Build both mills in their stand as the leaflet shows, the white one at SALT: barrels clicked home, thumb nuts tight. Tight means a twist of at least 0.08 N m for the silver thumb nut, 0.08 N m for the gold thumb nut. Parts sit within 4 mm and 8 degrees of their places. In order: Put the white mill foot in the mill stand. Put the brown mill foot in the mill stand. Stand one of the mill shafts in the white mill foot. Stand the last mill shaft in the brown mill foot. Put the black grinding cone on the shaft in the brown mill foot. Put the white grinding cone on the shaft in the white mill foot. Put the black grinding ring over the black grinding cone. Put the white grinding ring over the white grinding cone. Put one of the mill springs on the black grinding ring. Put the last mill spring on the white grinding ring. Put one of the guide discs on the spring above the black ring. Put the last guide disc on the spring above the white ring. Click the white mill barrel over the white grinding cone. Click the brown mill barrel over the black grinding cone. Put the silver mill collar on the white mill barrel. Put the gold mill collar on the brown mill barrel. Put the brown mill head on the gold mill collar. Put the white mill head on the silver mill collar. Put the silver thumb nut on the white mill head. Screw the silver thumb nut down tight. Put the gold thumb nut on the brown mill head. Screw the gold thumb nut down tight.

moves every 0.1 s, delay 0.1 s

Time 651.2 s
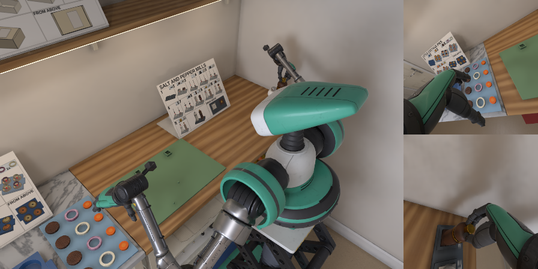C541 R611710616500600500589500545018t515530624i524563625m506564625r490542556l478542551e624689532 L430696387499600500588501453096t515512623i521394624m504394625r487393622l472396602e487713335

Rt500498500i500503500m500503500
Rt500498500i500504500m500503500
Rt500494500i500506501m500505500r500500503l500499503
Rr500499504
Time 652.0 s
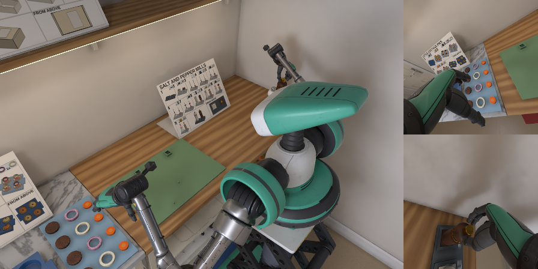C541 R611710616500600500589500545034t515522624i524570625m506571625r490540562l479539557e624689532 L430696387499600500588501453096t515512623i521394624m504394625r487393622l472396602e487713335

R500500500500490500500
R500500500500471501500r500500502
R501500500500457501500r500500501l501500501
R502499500500452501500
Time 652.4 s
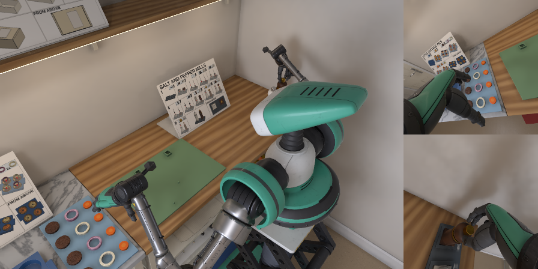C541 R611710617500600500574500567034t515522624i524571625m506571625r490540566l478539559e630690530 L430696387499600500588501453096t515512623i521394624m504394625r487393622l472396602e487713335

R501499500500451501500e550462477
R498498499500450501500
R496497499500451501500
R497496499500452502500
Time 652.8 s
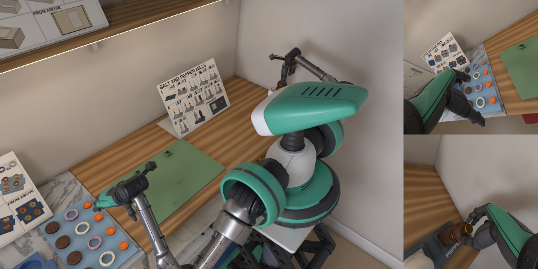C541 R611710616501600499513501599034t515522624i524571625m506571625r490540566l479539559e650675520 L430696387499600500588501453096t515512623i521394624m504394625r487393622l472396602e487713335

R500498500500452502500
R502499501500451502500
R501500501500453502500
R501499501500455501500
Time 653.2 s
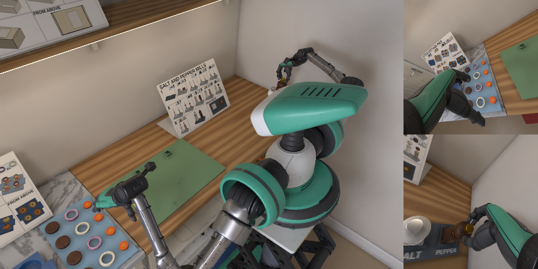C541 R610710616501600499446501584034t515522624i524571625m506571625r490540566l479539559e653668517 L430696387499600500588501453096t515512623i521394624m504394625r487393622l472396602e487713335

R500501500500462501500
R497503498499477501500
hold
hold
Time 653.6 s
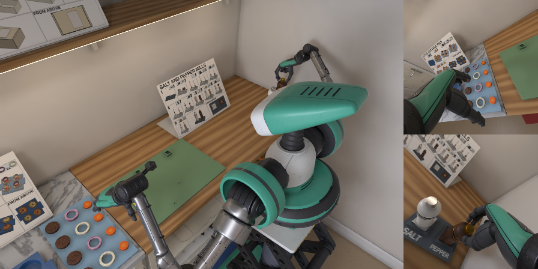C541 R610710616499600500415499553034t515522625i524571625m506571625r490540566l479539559e642682525 L430696387499600500588501453096t515512623i521394624m504394625r487393622l472396602e487713335

hold
hold
hold
hold
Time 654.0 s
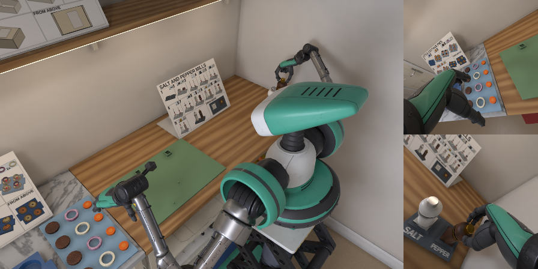C541 R610710616500600500415500553034t515522625i524571625m506571625r490540566l479539559e641682526 L430696387499600500588501453096t515512623i521394624m504394625r487393622l472396602e487713335

Rt500502500i500499500m500499500
Rt500505500i500495500m500495500
Rt500505500i500495500
Rt500505500i500495500m501495500
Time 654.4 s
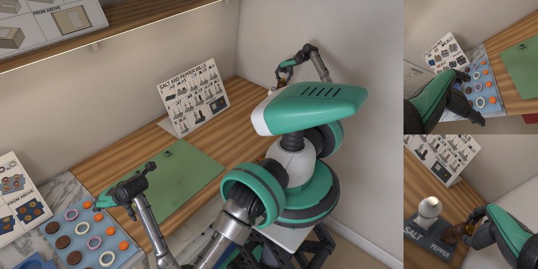C541 R610710616500600500415500553028t515525625i524568626m506568626r490540566l479539559e641682526 L430696387499600500588501453096t515512623i521394624m504394625r487393622l472396602e487713335

Rt500505500i500495500m501495500
Rt500502499i500498499m500499499
Rt500510497i499495498m499495498r500500498l500500499
Rt501517495i499493498m499492497r500500497l500500497
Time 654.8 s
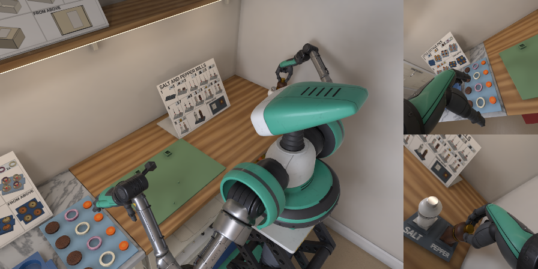C541 R610710616500600500415500553020t516529624i524563625m506565625r490540566l479539559e641682526 L430696387499600500588501453096t515512623i521394624m504394625r487393622l472396602e487713335

Rt501517495i499492498m500491497
R502499501501510499500t501514496i499493498m500492497r500500497l501500497
R502498501501524499500t501512496r500500497
R501497500500533500500t501513496l501501498
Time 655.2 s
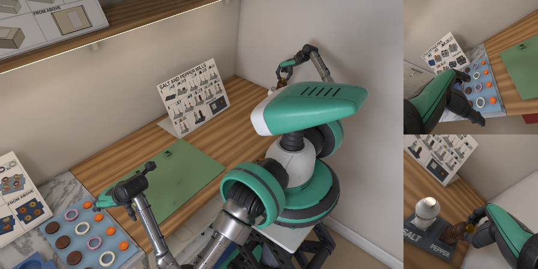C541 R611710616501600500421500561016t516531624i524562625m506564625r490540562l479539556e644682525 L430696387499600500588501453096t515512623i521394624m504394625r487393622l472396602e487713335

R499498499500540500500t501514496m500492497r500500497l500500498e523449479
R499498500501545500500t501515495l500500498
R499498500501548501500e502468492
R500499500501548500500t501514496r500501498l500501498
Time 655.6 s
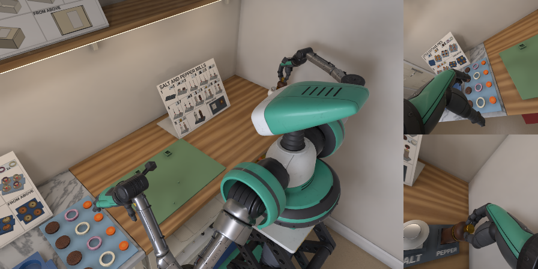C541 R610710616500600500469500595016t516531624i523562624m506564625r490540559l479540553e653664517 L430696387499600500588501453096t515512623i521394624m504394625r487393622l472396602e487713335

R500499501501547500500e487489508
R502498501501546500500t500512496r500501498e480487512
R502498500500547500500
R501498500500548500500t500512497i499495499r499501499l500501499
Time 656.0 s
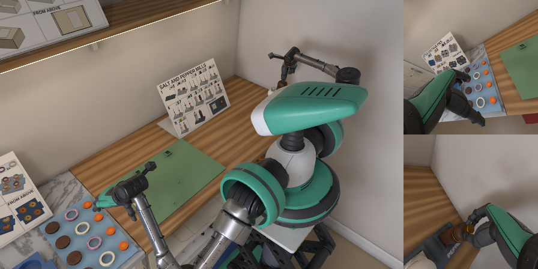C541 R611710616500600500535500594016t515531624i523562624m506564625r490541557l479541552e648657519 L430696387499600500588501453096t515512623i521394624m504394625r487393622l472396602e487713335

R500498500500548500500
R499499500501547500500r500502499
R499500500501534499500t501511497m500493498
R499500500500516499500t501510497i500496499
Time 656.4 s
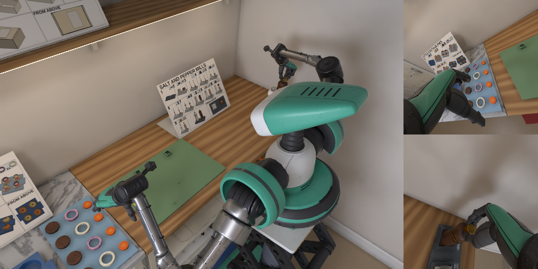C541 R611710616500600500586500551017t515531624i523561625m506564625r490542556l478542551e630649526 L430696387499600500588501453096t515512623i521394624m504394625r487393622l472396602e487713335

Rt501508498i500497499m500494498
R502499499t501504499i500499500m500496499
Rm500497499l500500501
Rt500502500m500499500
